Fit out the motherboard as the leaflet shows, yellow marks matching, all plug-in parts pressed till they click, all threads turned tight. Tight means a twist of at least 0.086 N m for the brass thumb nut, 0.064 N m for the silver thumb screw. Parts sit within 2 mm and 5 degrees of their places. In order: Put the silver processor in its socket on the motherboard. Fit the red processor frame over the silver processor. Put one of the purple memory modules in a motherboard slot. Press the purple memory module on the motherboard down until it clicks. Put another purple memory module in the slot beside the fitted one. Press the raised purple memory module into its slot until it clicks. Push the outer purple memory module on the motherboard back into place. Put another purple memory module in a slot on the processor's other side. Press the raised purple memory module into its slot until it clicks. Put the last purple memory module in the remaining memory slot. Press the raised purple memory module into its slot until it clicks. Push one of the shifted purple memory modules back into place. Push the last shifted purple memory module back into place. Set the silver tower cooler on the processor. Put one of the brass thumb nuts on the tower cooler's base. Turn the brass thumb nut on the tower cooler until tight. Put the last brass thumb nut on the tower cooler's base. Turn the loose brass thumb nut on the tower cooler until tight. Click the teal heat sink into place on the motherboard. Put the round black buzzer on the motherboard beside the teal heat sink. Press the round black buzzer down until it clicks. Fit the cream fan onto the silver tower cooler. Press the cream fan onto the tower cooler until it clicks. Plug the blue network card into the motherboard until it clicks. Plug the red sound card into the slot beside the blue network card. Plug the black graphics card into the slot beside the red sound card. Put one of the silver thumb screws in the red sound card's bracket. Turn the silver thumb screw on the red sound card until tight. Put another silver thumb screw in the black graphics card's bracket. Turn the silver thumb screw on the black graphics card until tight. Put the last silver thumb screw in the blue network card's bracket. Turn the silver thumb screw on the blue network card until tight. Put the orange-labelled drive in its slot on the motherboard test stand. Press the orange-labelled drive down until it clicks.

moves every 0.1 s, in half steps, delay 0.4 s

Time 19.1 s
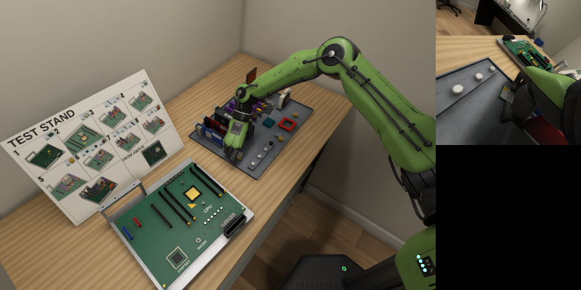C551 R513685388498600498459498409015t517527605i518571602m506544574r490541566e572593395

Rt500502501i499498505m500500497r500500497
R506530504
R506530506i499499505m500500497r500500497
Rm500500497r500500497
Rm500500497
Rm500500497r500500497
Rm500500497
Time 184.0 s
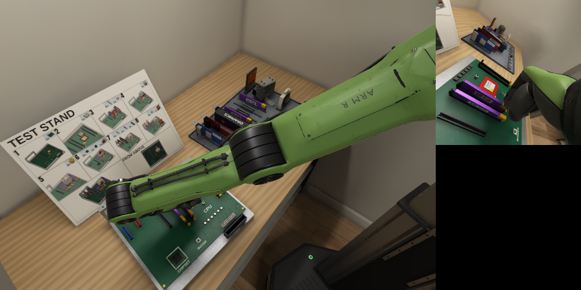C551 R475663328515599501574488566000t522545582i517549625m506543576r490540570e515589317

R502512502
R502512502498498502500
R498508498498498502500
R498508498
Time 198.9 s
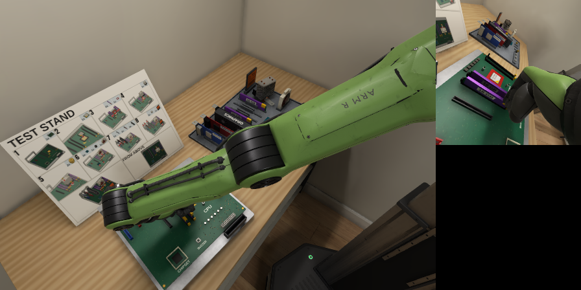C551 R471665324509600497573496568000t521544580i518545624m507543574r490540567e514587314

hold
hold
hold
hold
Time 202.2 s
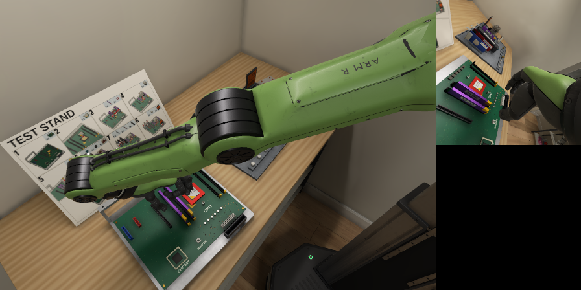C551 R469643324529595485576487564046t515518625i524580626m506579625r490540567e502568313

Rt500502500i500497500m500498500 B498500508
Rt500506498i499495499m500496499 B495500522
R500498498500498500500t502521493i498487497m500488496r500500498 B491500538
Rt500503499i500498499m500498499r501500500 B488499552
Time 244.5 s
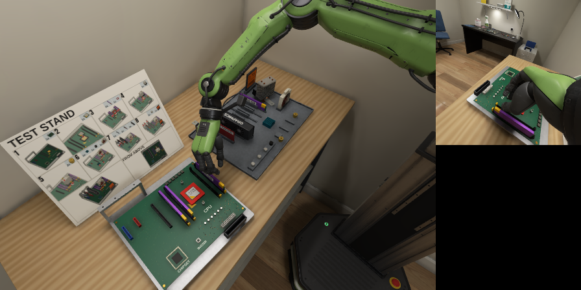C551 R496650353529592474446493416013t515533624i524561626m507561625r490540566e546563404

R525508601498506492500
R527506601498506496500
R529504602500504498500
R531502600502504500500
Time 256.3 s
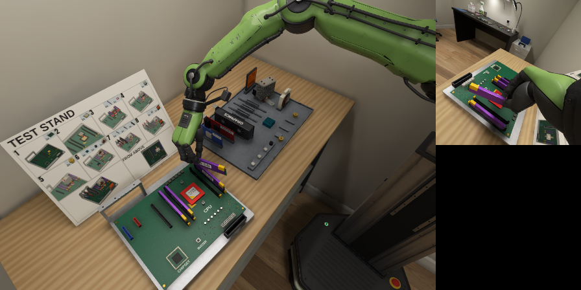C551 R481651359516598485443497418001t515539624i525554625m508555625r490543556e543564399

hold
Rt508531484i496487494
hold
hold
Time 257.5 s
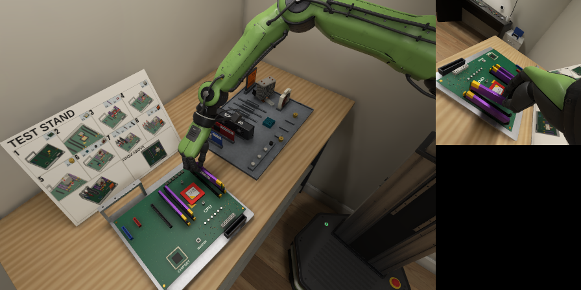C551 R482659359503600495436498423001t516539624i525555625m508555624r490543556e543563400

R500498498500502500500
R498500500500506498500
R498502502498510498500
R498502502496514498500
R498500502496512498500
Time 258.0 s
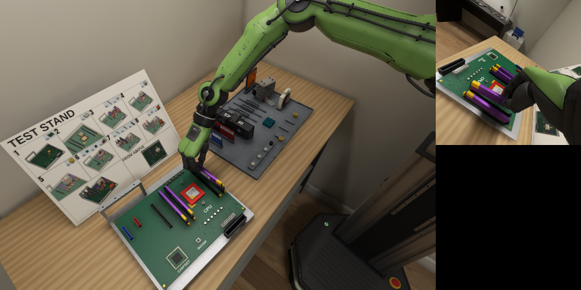C551 R482660359503600495436498423001t516539624i525555625m508555624r490543556e543563400

R498500500498508498500
hold
hold
Rt506530485m497482489
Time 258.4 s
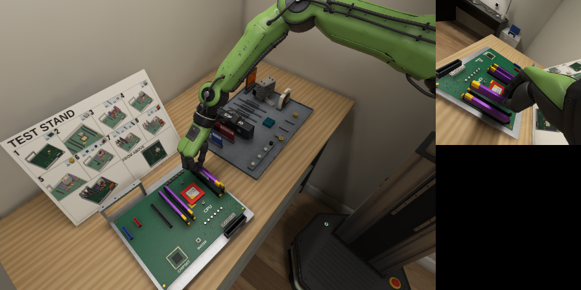C551 R481660359504600493431498428001t516539624i525555625m508555624r490543556e543563400

hold
R500506500e500506498
R500516500i496485494m499485492e500516498
R500518500e500518500
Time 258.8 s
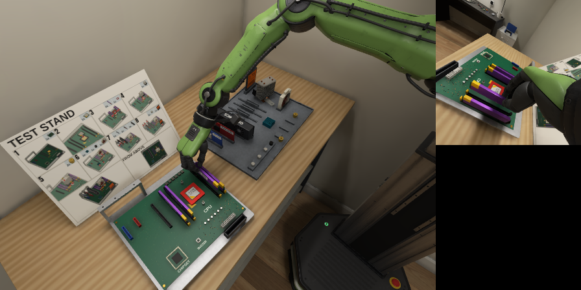C551 R481660359505600492428498430001t516539624i525555625m508555624r490543556e543563400

hold
Rt503531485i496484493m495483489
hold
hold
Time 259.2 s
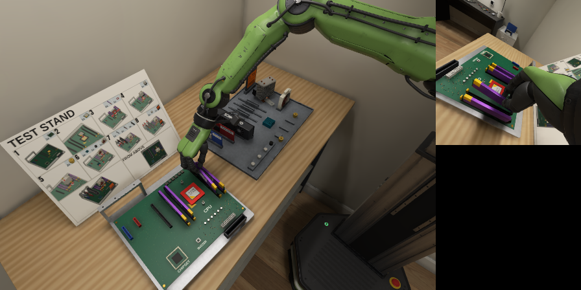C551 R481662359505600492428498430001t517539624i524555626m507554624r490543556e543565400

Rm497485491
Rt503529486i497485494m498486492
Rt502526488i497487494m498488493
Rt502524490i497488495m500490495
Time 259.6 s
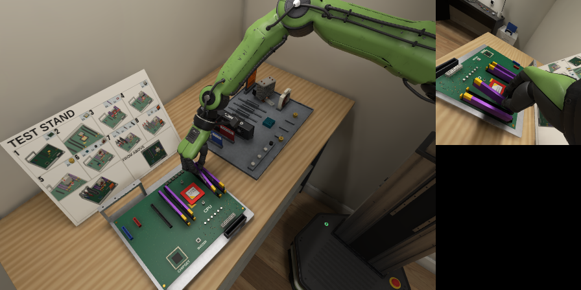C551 R481663359505600492428498430001t518539624i524555626m508553624r490543556e543566400

Rt502522490i497489495m502493496
Rt501521491i498489496m499491495
Rt501520492
Rt500519492i498490496m499491495
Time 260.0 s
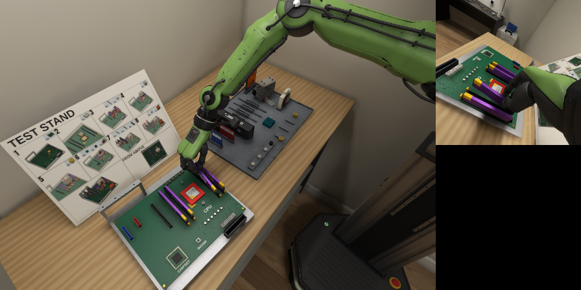C551 R481663359505600492428498430001t517538624i525555626m504553624r490543556e543566400

Rt500519493m500492496
hold
Rt500519493i497491497
R500498500500496500500i497492497
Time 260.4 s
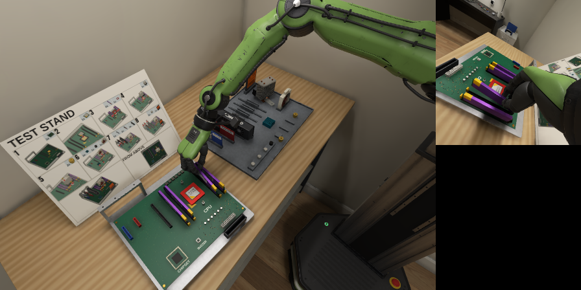C551 R481663359505600492428498430001t517539624i525556626m505554624r490543556e543566400

R502496500500494502500
R500496498500494502500
R502496500500494502500
R500496500500494502500
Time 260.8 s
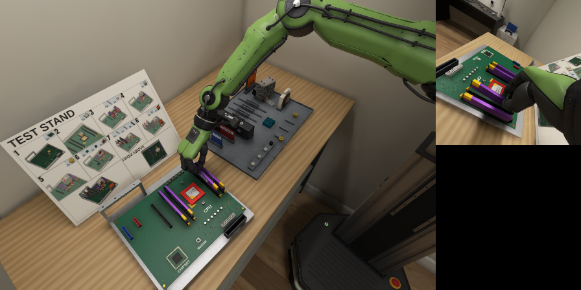C551 R481663359505600492428498430002t516538624i525555625m506554624r490543556e543566400

R500496500498494502500
R500494500498494502500
Rt499518493i498490496
R502496500500498502500
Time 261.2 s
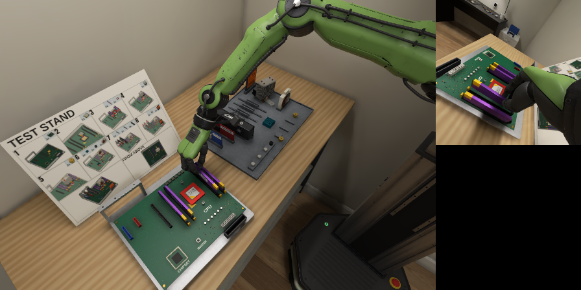C551 R481662359504600492431497427002t516538624i524556626m506554624r490543556e544566401

R502498500
hold
hold
hold
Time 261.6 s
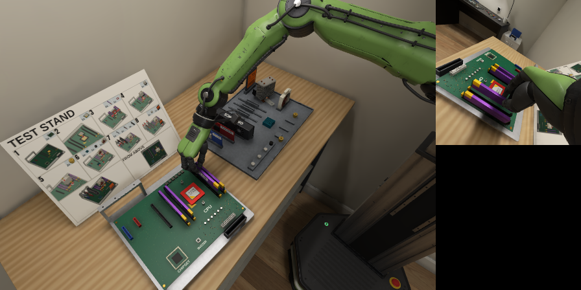C551 R481661359503600491434496425002t516538624i524555626m506554624r490543556e544567401

R500500500500500498500
R500500498502502498500
R498502498502504498500
R500502498502504498500
R500502498500504496500
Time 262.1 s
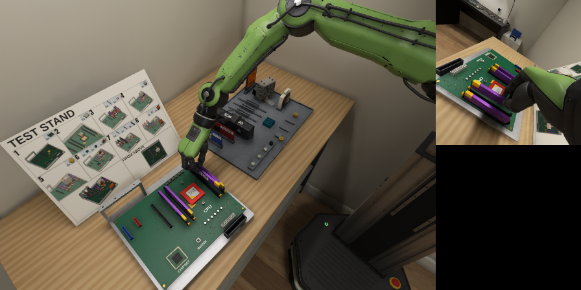C551 R481661359503600492435495424002t516538624i524555625m506555624r490543556e544566402

hold
hold
R500502500500500500500t498518493i498491497m500492496
R500508500e500510500
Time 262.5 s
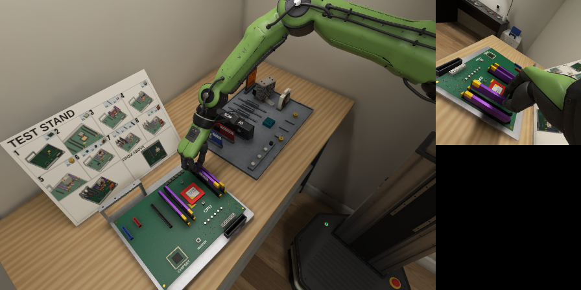C551 R481662359504600493433497426002t516538624i524555625m506555624r490543556e544566400

R500520500e500520498
R500524498e500524498
R500518498e500518498
hold
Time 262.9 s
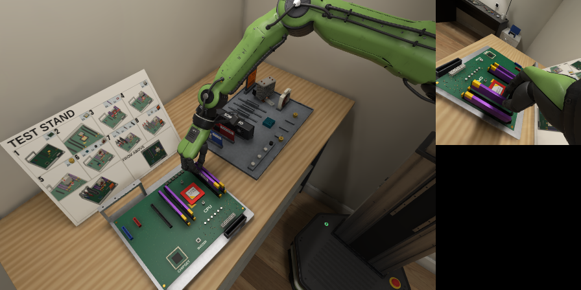C551 R481662359505600493432498427002t515538624i524555626m506555625r490543556e543566400

R500500500
hold
hold
R500500500500502498500
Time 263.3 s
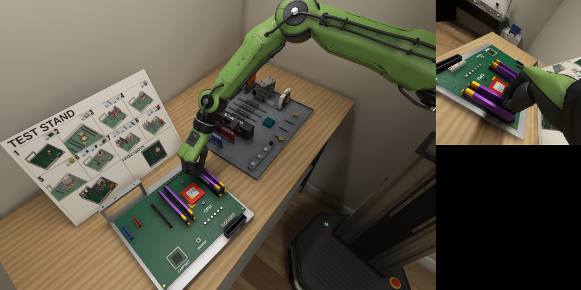C551 R481666359505600493432498427002t515538624i524555626m506555625r490543556e543570400

R498500500498504498500
R498500500498506498500
hold
R500500502500504498500
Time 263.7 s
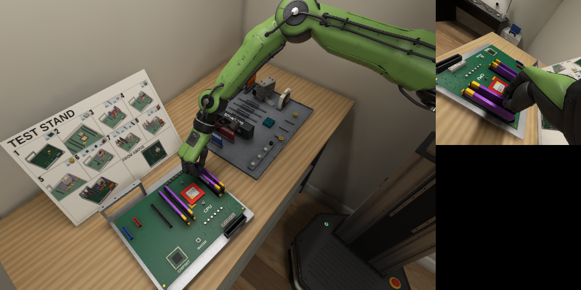C551 R481666359505600493432498427002t515538624i524555626m506555625r490543556e543570400

R500500502500506498500
hold
hold
hold
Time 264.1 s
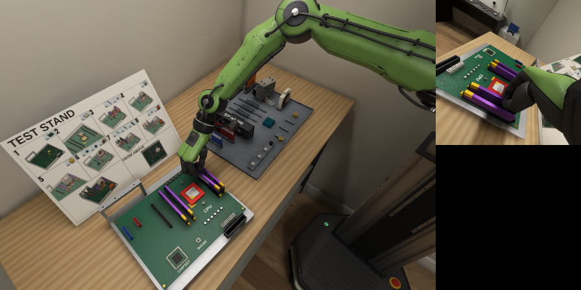C551 R481666359506599492430499429002t515538624i524555626m506555625r490543556e543570400

R498500500
hold
R498500500
hold
hold
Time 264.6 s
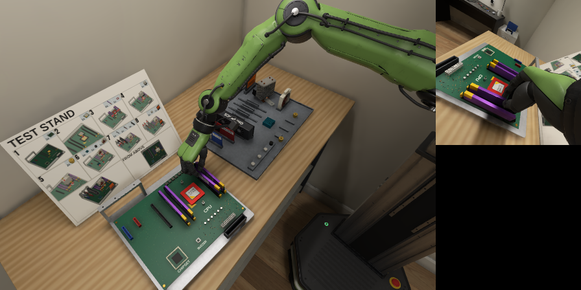C551 R481666359507599491428499431002t515538624i524555626m507556625r490543556e543570400

R498496500
R498490500e500490500
R498484500e500482500
R500484500e500486500
hold
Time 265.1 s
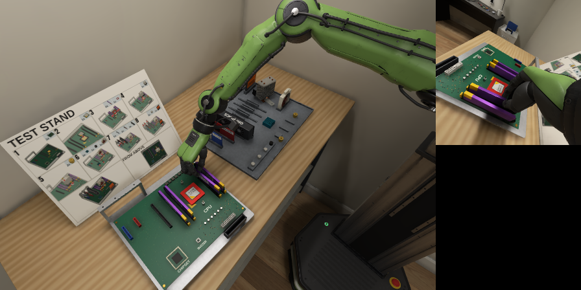C551 R481666359507599492428499431002t515538624i524555626m507556625r490543556e543569399

R502500500
hold
hold
hold
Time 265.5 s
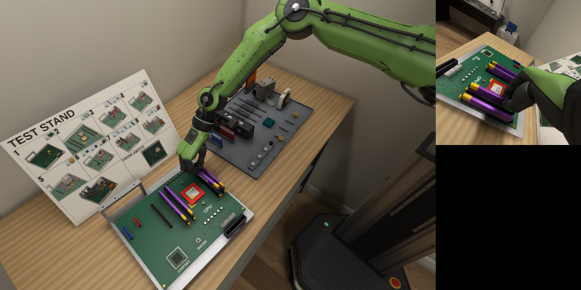C551 R480664359507599492428499431002t514538624i524555626m507556625r490543556e543567399

R500494498
R500488498e500488500
R500486500e500486500
R502492500
hold
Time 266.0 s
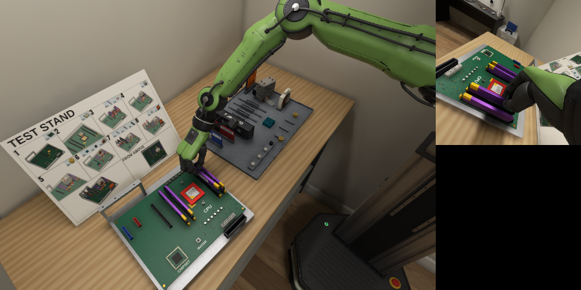C551 R481664359507599492428499431002t514538624i524555626m507556625r490543556e543567399

hold
hold
hold
R500500500500502502500
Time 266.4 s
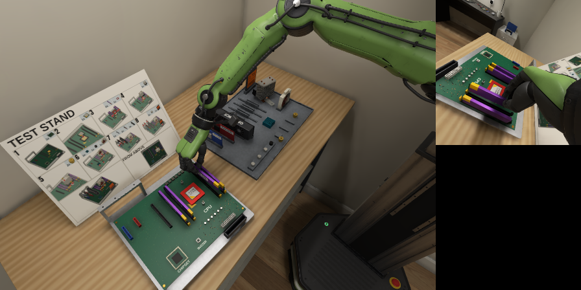C551 R480662359507599492428499431002t514538624i524555626m507556625r490543556e543565399

R502504500
R504504500500504502500
R502504500500504502500
R502504498500504502500
R502506498500502502500
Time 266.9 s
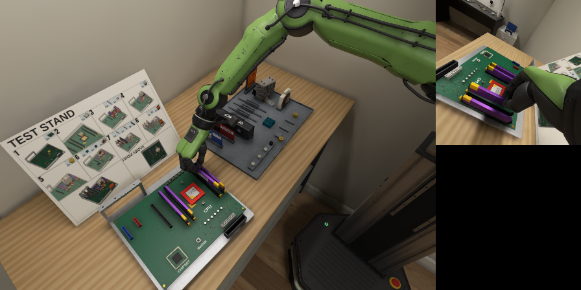C551 R480662359506599491428499431002t514538624i524555626m507556625r490543556e543565400

R500506500500502502500
R502504500500504502500
R502502500500502502500
hold
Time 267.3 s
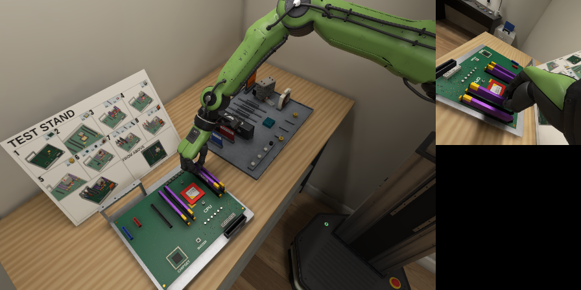C551 R481663359505600491426498433002t514538624i524555626m507556625r490543556e544566400

hold
hold
hold
hold
